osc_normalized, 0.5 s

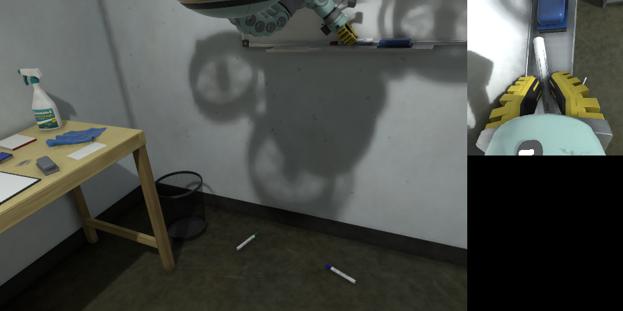R 292 -479 955, -22 -57 -79, -83 54 -16, 13. Camera -1059 260 1273, 88 -16 -44, -24 -96 -13

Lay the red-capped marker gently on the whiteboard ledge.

[0.011, -0.016, -0.069, 0.000, 0.000, 0.000, 0.75]
